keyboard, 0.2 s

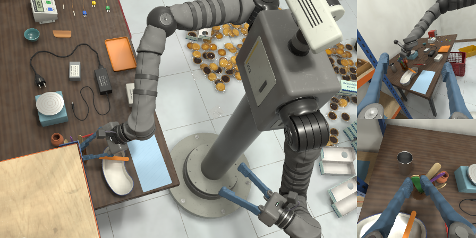R -141 1198 446, -75 63 -18, -42 -25 87, 17. L 326 1013 319, -78 7 62, 59 42 69, 124. Camera 1330, 14 89 44, 99 -16 0

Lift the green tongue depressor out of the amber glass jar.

R> r5 x3 L> a2 i1
